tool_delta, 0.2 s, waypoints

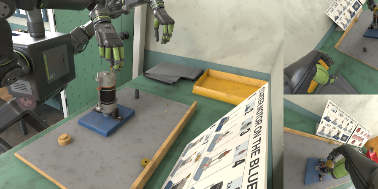R -83 222 636, 0 100 1, 51 1 -86, 22, tips 15 29 124, 24 65 125, 6 67 125, -10 43 56, -22 42 51. L 100 188 946, 0 100 0, -56 0 83, 33, tips 15 -23 125, 24 -70 125, 6 -71 125, -10 -40 66, -22 -39 59. Base. Camera 427, 2 46 89, 100 -5 0

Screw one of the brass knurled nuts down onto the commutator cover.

R498500500500500451501t500499500i500501500m500501500r500500500l501499501 L501499500500500500499t500500500i500500500m500500500r500499499l500500499 B500500500
